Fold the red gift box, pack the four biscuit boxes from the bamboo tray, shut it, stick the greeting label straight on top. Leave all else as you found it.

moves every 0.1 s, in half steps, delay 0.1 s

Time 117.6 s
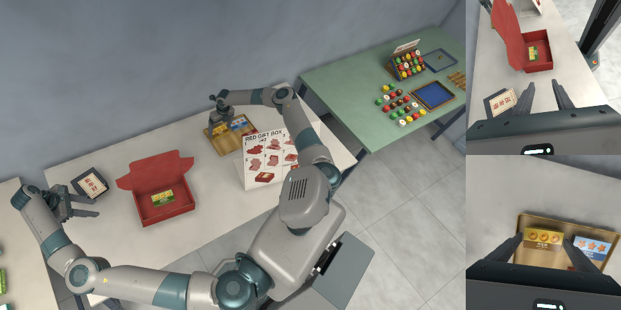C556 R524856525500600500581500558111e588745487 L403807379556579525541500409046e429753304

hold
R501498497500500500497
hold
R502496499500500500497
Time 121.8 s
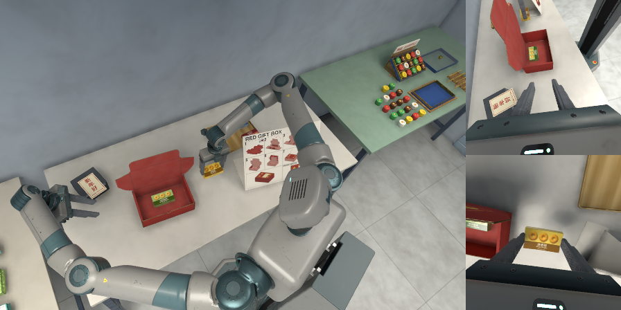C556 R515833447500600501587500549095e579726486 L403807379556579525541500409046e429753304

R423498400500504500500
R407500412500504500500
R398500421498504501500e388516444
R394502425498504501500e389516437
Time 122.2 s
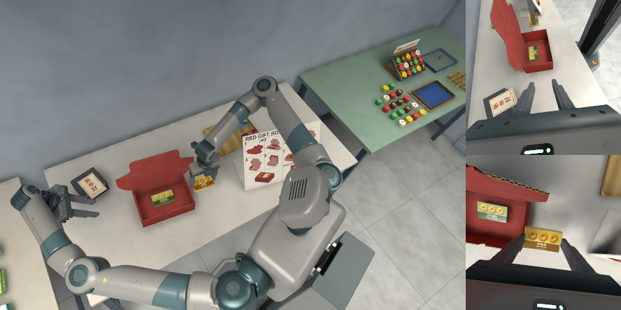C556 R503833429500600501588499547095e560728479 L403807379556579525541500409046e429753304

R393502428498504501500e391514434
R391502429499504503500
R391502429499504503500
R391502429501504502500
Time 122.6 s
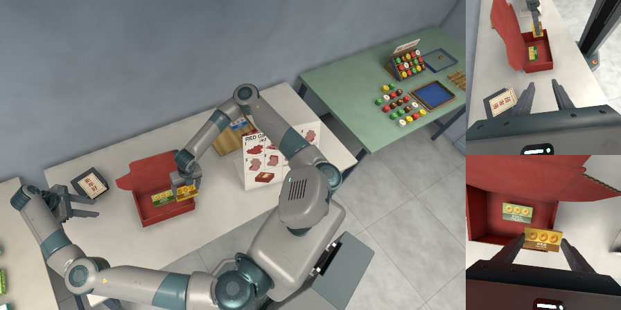C556 R485834416501600500590499544095e541730468 L403807379556579525541500409046e429753304

R398502433501504502500
R429500452
R466500475
hold
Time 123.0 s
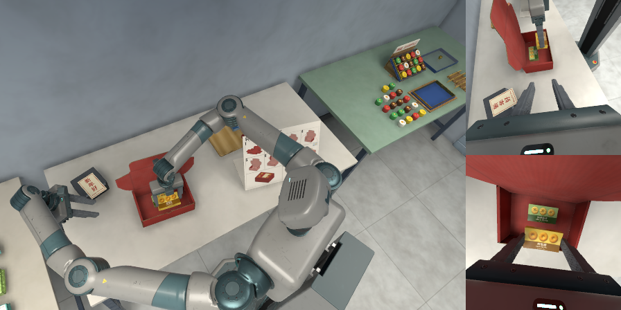C556 R467835405501600501591499542095e527734455 L403807378556579525541500409046e429753303

hold
hold
hold
hold
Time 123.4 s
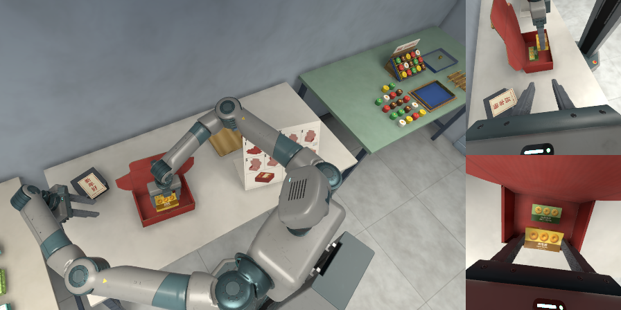C556 R466835404500600501591500542095e527734454 L403807379556579525541500409046e429753304

hold
R504498503
hold
hold
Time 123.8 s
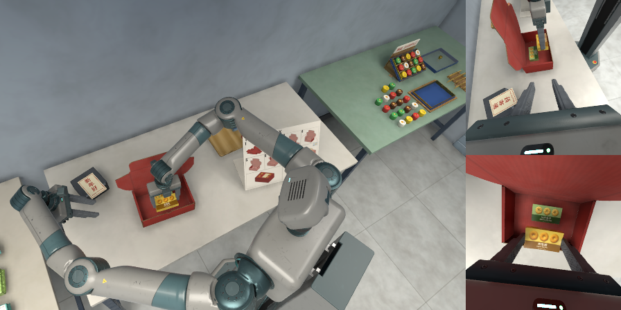C556 R466835404500600501591500542095e527734454 L403807379556579525541500409046e429753303

hold
hold
hold
hold
hold
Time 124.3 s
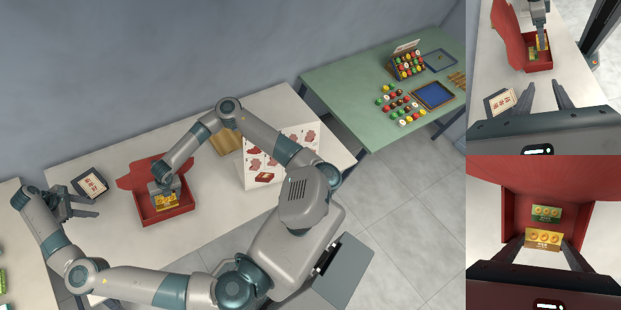C556 R466835404500600501591500542095e527734454 L403807379556579525541500409046e429753303

hold
hold
hold
hold
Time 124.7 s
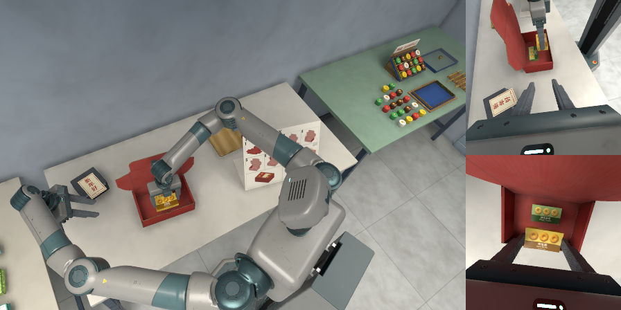C556 R466835404500600501591500542095e527734454 L403807379556579525541500409046e429753303

R502532504e497520495
R501566506e494542489
R501596506e490568481
R501600502e495572482
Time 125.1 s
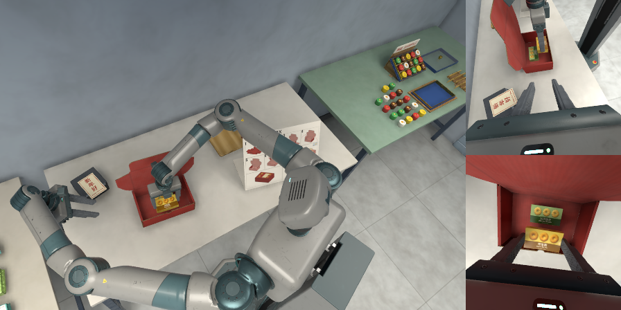C556 R466841405500600500591500542095e526737454 L403807378556579525541500409046e429753303

R502582499e495560482
R502558499e497544486
R503530501e498524492
hold
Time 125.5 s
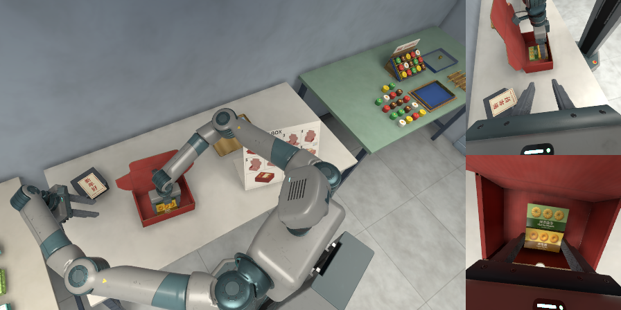C556 R466855405500600500591500542095e525747451 L403807379556579525541500409046e429753303

hold
hold
hold
hold
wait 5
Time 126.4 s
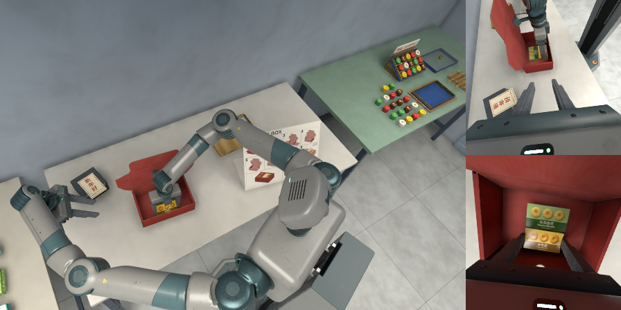C556 R466856405500600501591500542095e525748451 L403807379556579525541500409046e429753304

hold
hold
hold
hold
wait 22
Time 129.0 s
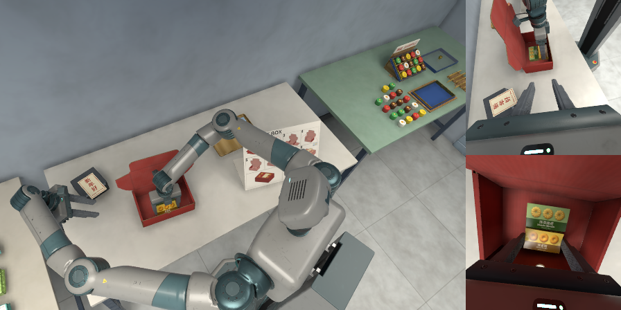C556 R466856405500600500591500542095e525748451 L403807379556579525541500409046e429753304

hold
hold
hold
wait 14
R503498501500500500511
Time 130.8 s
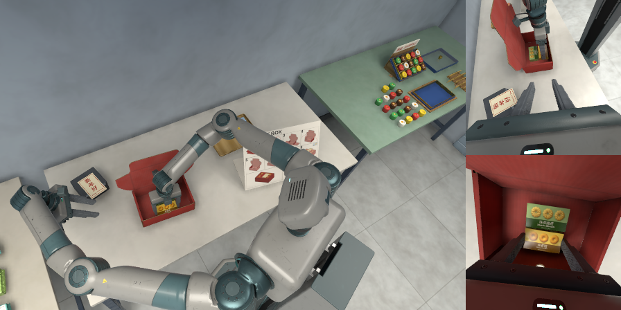C556 R466856405500600500591500542095e525748451 L403807379556579525541500409046e429753304

hold
hold
R502470499
R502426499
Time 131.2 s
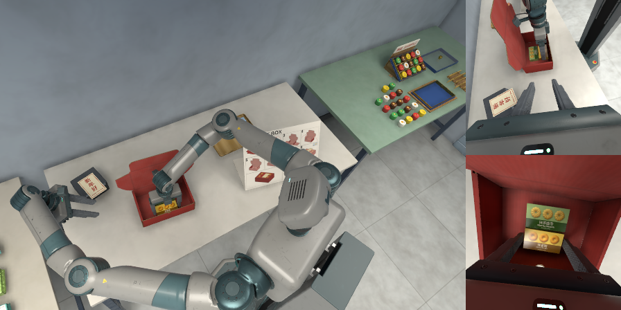C556 R466856405500600500591500542106e525748451 L403807379556579525541500409046e429753304

R506388503e511428524
R518374508e515416528
R545396524
R576434543499498498500
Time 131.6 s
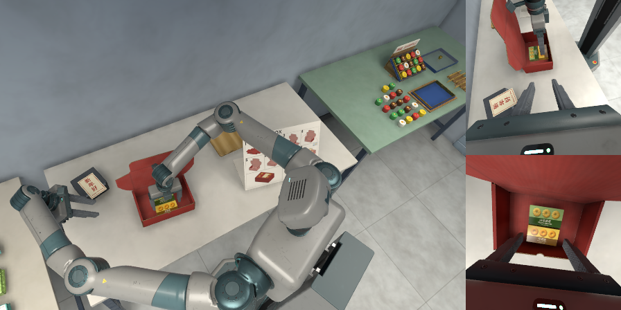C556 R467841406499600501591500542106e527738454 L403807379556579525541500409046e429753303

R603472560
R615492570499496498500e589484577
R619498570e596486573
R619498570500496500500e601488568
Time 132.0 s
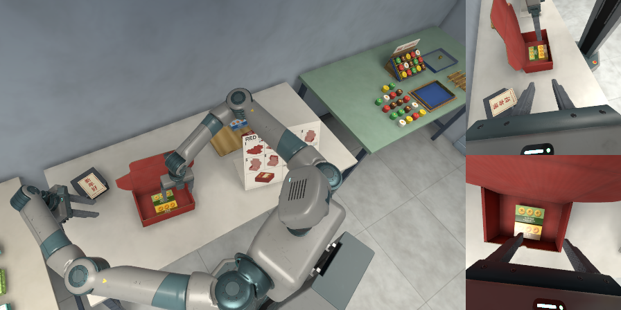C556 R481833414500600500590500543106e539731466 L403807379556579525541500409046e429753304

R619498570499496498500e605490564
R617500573499496498500e613488562
R609498580499496498500
R599500590
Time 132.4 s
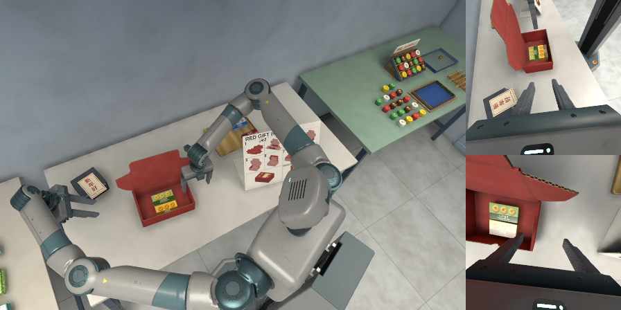C556 R503833428499600500589501546106e562727480 L403807379556579525541500409046e429752304

R579500605502496499500
R556500617e601490532
R528498628502496499500e577490520
R505498631e551492511
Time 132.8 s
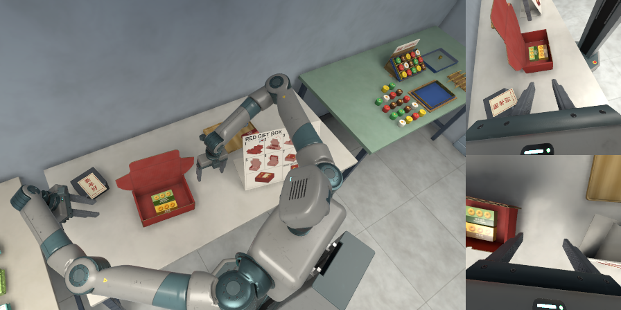C556 R515833446499600500588500548106e581726487 L403807379556579525541500409046e429752304

R490498633500496500500e536500508
R483498632e522504504
R481496633500496500500e508506502
R483500632
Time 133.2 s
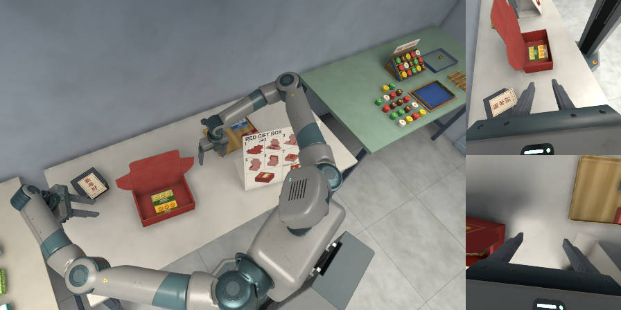C556 R513833469500600499587501549106e587726488 L403806379556579525541501409046e429753304

R499496628502496499500
R526500620
R562500603503496501500
R591496585e577502508
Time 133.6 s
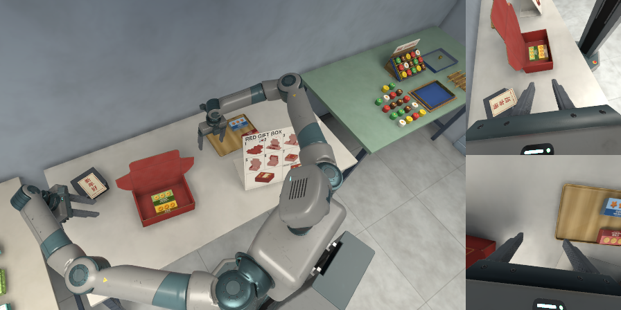C556 R514833491501600499586500551106e592728489 L403807379556579525541500409046e429752304

R612498569501496502500e592498507
R620498562
R621498560500496500500
R621498560502496499500
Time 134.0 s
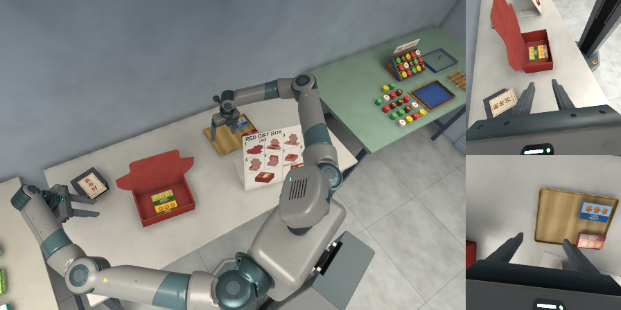C556 R532833503499600499585501553106e610727490 L403806379556579525541500409046e429753304

R621498560502496499500
R622498562e586502487
R621500560500498500500
R619502561500496500500
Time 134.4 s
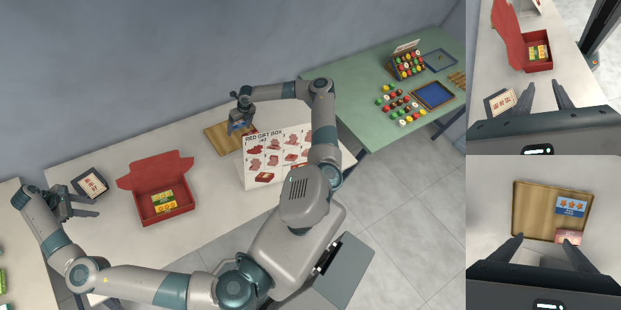C556 R550833513500600500584500555106e623728489 L403807379556579525541500409046e429753304

R601530548
R571568534
R538578516
R514554506
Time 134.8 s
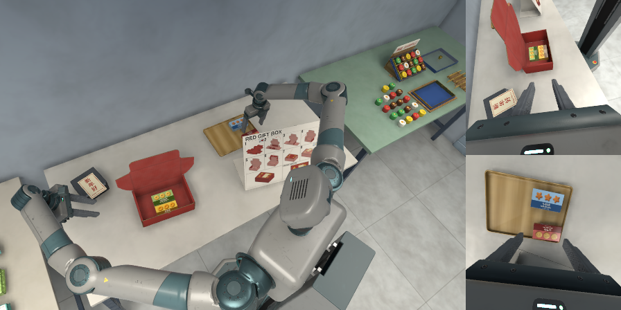C556 R568840522499600499583501556106e634732486 L403806379556579525541500409046e429753304

R503518501502500499500
R501500497
hold
hold
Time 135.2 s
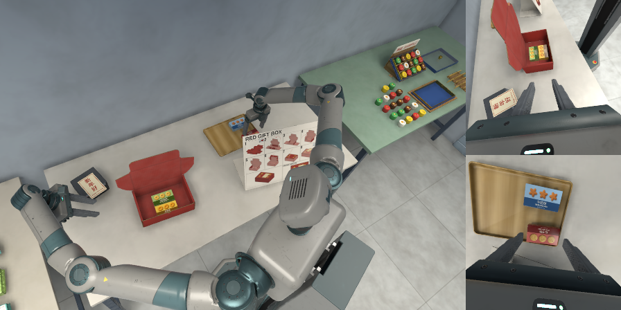C556 R569845523500600500583500556106e633733487 L403807379556579525541500409046e429753304

hold
hold
R498496496
hold
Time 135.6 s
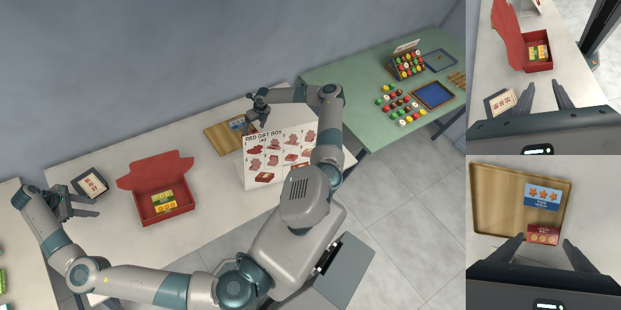C556 R569845523500600500583500556106e633733487 L403807379556579525541500409046e429753304

hold
hold
R501502497500500500505
R501520497
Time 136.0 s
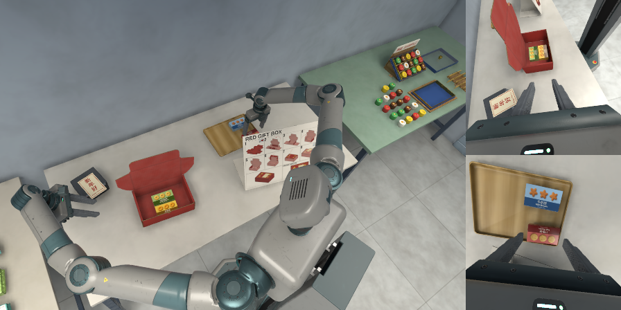C556 R569844523500600500583500556106e633733487 L403807379556579525541500409046e429753304

R503540496500498500500
R503556496
R503558496
R501540497
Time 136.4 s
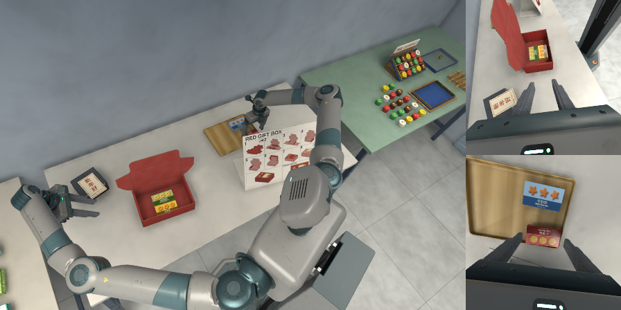C556 R569852523500600500582500557111e630737487 L403807379556579525541500409046e429753304

hold
hold
hold
hold
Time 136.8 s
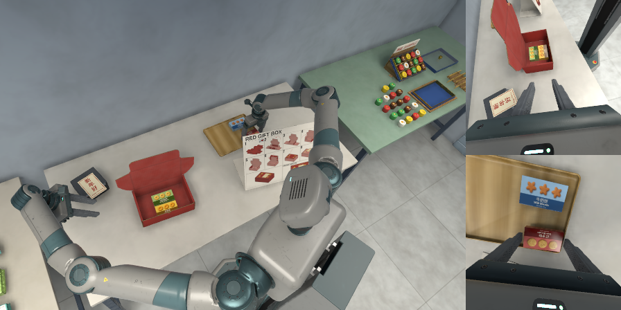C556 R569856523500600500582500557111e629738487 L403807379556579525541500409046e429753304

hold
R499498498500500500497
hold
hold
R501496497502500499497
